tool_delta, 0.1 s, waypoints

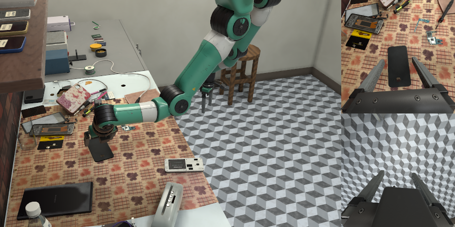R 206 1029 1670, 0 100 0, 49 0 87, 80. L -258 760 1006, -27 79 56, 90 0 43, 79. Base. Camera 1562, 0 54 84, 100 0 0

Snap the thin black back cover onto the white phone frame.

R501500500 L485499518501500499500 B500500500
